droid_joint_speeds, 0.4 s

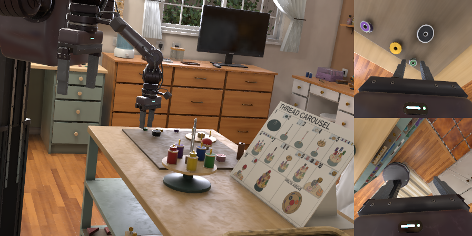R joints 6 127 -1 127 -69 32 131, 366 -354 339, 0 0 -100, 0 -100 0, 110. L joints 91 120 -126 97 -55 -5 -132, 165 604 32, -1 0 -100, -32 -95 0, 38. Torso joints 817. Base. Camera 914 -1335 542, -30 93 -22, 94 33 13

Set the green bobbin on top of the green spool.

[0.00, 0.00, 0.00, 0.00, 0.00, 0.00, 0.00, 0.00, 0.00, -0.03, -0.06, -0.03, 0.06, 0.01, 0.01, 1.00, 0.001, 0.000, 0.000, 0.000]
